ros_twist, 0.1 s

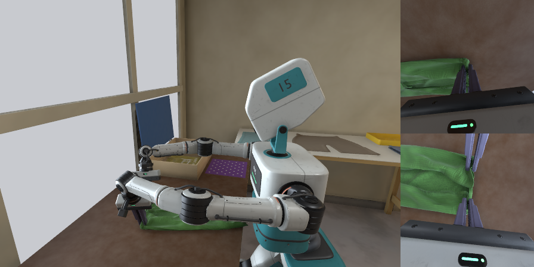R 618 -86 21, -9 37 -92, 99 8 -7, 6. L 605 22 20, -3 -38 -92, 100 8 -6, 8. Base. Camera 311 798 631, 6 -96 -27, -100 -7 0

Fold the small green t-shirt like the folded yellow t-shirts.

right_twist: {linear: {x: -0.016, y: 0.000, z: 0.076}, angular: {x: 0.01, y: -0.19, z: -0.04}}
right_gripper: {position: 0.007}
left_twist: {linear: {x: -0.017, y: 0.001, z: 0.073}, angular: {x: 0.00, y: -0.14, z: 0.00}}
left_gripper: {position: 0.008}
cmd_vel: {linear: {x: 0.000, y: 0.000}, angular: {z: 0.00}}
